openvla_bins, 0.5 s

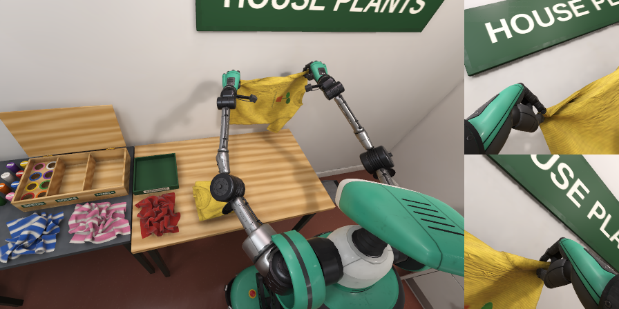R 356 -400 1043, -23 -18 96, -6 -98 -20, 0, tips 12 41 122, 17 54 124, 7 45 63, -10 43 56, -22 41 51. L 27 -336 987, 17 -18 97, -1 98 19, 0, tips 8 -44 122, 18 -45 122, 6 -45 63, -10 -43 56, -22 -42 51. Base. Camera 971, 10 -64 -76

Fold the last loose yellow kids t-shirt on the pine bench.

127 143 140 125 128 128 0 128 128 128 128 128 128 128 128 128 128 128 128 128 128 128 127 143 140 125 122 128 0 128 128 128 128 128 128 128 128 128 128 128 128 128 128 128 128 128 128
